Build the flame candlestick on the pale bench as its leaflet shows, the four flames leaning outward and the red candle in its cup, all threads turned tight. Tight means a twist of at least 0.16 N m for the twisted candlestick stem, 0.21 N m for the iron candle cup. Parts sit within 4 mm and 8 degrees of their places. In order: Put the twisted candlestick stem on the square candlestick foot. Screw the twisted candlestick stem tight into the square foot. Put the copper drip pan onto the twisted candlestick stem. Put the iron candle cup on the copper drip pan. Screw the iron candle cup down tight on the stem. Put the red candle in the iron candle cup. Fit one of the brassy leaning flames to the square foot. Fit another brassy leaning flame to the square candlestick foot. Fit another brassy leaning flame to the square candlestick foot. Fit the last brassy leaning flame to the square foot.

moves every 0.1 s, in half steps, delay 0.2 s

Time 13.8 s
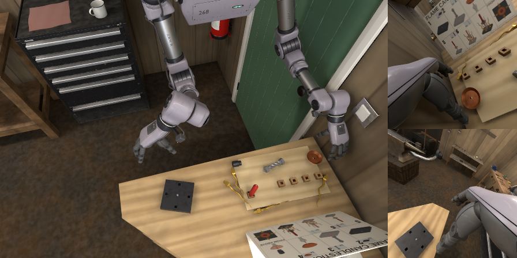C559 R467693342508599486402505481096t515488623i526605624m505606625r484606622l460602603e487687422 L643744375500600500475500597096t515512623i526395624m505394625r484394622l460398603e603688472

hold
L484490495502502495500
L461474488505506484500
L440454483504506485500
L428434480500500496500
L430426481499498507500
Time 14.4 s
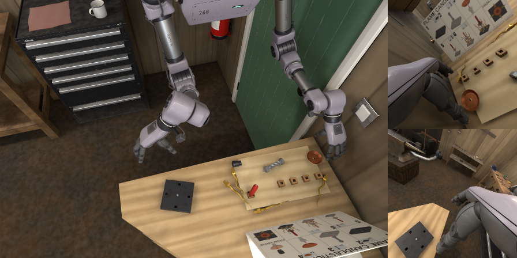C559 R467693342508599486402505481096t515488623i526605624m505606625r484606622l460602603e487687422 L635738373508600502478500597096t515512623i526395624m505394625r484394622l460398603e595690470

L436426483497496513500
L449436488499496512500
L461450493499498507500
L477466494
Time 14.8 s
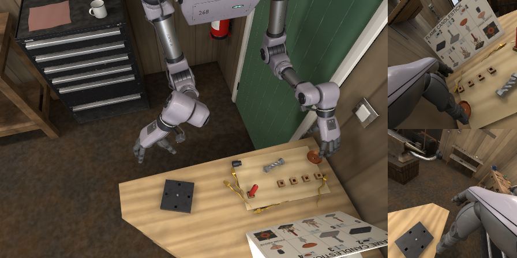C559 R467693342508599486402505481096t515488623i526605624m505606625r484606622l460602603e487687422 L622723370502600500475500597096t515512623i526395624m505394625r484394622l460398603e585691466

L492486497499500503500
hold
hold
hold
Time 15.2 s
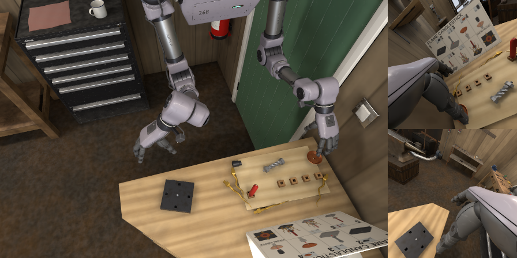C559 R468693342508599486402505481096t515488623i526605624m505606625r484606622l460602603e487687422 L619719369500600499475501597096t515512623i526395624m505394625r484394622l460398603e583692464

Lm500502500
Lm500519499r501511501l501502501
Lm500544485r504542494l505524507
Li500501500m500555462r505563467l511553495
Lm500540457r503550448l512560467
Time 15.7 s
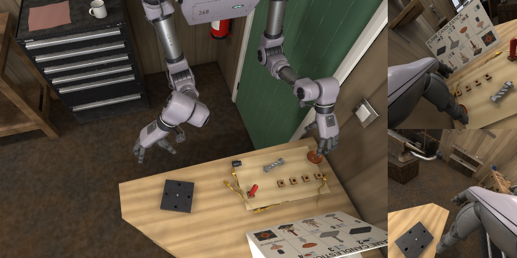C559 R467693342508599486402505481096t515488623i526605624m505606625r484606622l460602603e487687422 L619719369500600499475501597091t515512623i526395624m505417622r485411622l462405606e583692464

Lm500517470r501521458l507537454
Lr500503480l501509466
Lm500501494r500501493l499498485
Lm500500495r500500495l500499494
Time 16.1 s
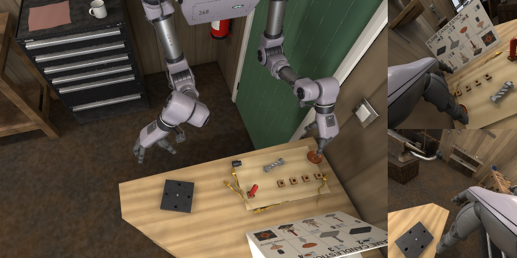C559 R467693342508599486402505481096t515488623i526605624m505606625r484606622l460602603e487687422 L619719369500600499475501597071t515512623i526396624m505456579r489460571l473463566e583692464

B500500497
B500498491
L498500501 B499496482
B498495472
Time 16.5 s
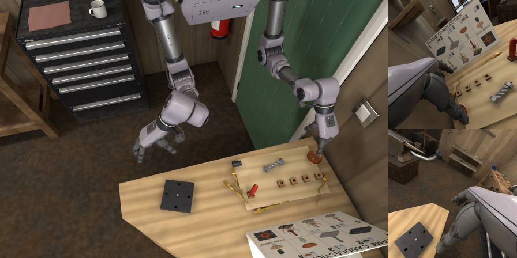C559 R466693342508599486402505482096t515488623i526605624m505606625r484606622l460602603e487687422 L618719368500600499476501597071t515512623i526396624m505456574r489460567l473462560e583692464

B498494462
B498492453
B497491447
B496490440
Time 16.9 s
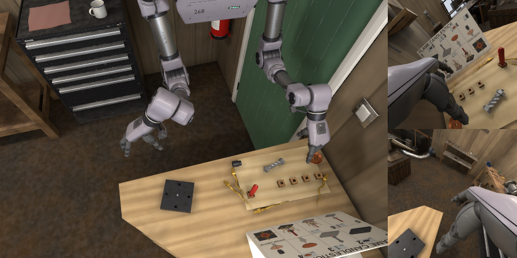C559 R450693349506599485400505493096t515488623i526605624m505606625r484606622l460602603e479687426 L603719358500600499487501599071t515512623i526396624m505456574r489460567l473462560e579692457

B496489434
B496487429
L500500500500500500500 B496486424
B495487422
